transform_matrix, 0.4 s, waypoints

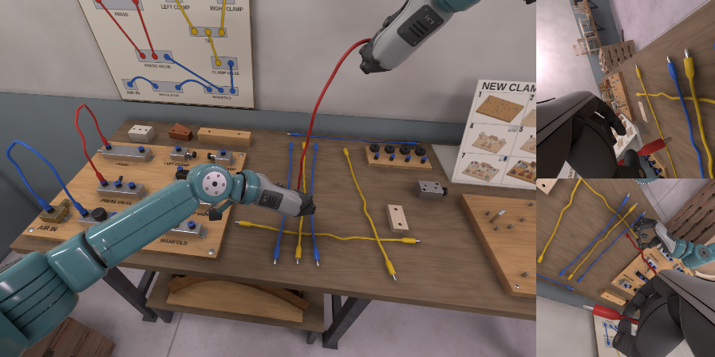R 543 -288 438, 94 -12 -30, -18 59 -79, 0, tips 17 40 106, 19 56 106, 6 45 63. L 489 -166 141, 60 -60 -53, 72 69 3, 13, tips 18 -27 106, 18 -67 108, 6 -43 74. Base. Head -13 46. Camera 134 -17 584, 68 -15 -72, -22 -98 0
right matrix: -0.278 -0.177 0.944 0.543 -0.798 0.589 -0.124 -0.288 -0.534 -0.788 -0.305 0.438; gripper: 0.000; thumb: 0.017 0.040 0.106; index: 0.019 0.056 0.106; middle: 0.006 0.045 0.063
left matrix: -0.347 0.720 0.601 0.489 0.402 0.693 -0.598 -0.166 -0.848 0.034 -0.530 0.141; gripper: 0.013; thumb: 0.018 -0.027 0.106; index: 0.018 -0.067 0.108; middle: 0.006 -0.043 0.074
base: 0.000 0.000 0.000
head: -0.219 0.800

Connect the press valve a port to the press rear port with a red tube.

right matrix: -0.278 -0.177 0.944 0.543 -0.798 0.590 -0.124 -0.288 -0.535 -0.788 -0.305 0.438; thumb: 0.022 0.063 0.089; index: 0.023 0.037 0.093
left matrix: -0.338 0.716 0.610 0.495 0.380 0.697 -0.608 -0.167 -0.861 0.027 -0.508 0.137; gripper: 0.011; thumb: 0.018 -0.029 0.106; index: 0.018 -0.065 0.108
